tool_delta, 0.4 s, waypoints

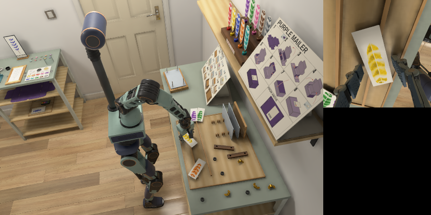R 2 1362 971, 2 98 19, -82 13 -56, 66. Base. Camera 1399, -9 73 67, 99 12 0

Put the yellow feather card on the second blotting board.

R500500500500500500480
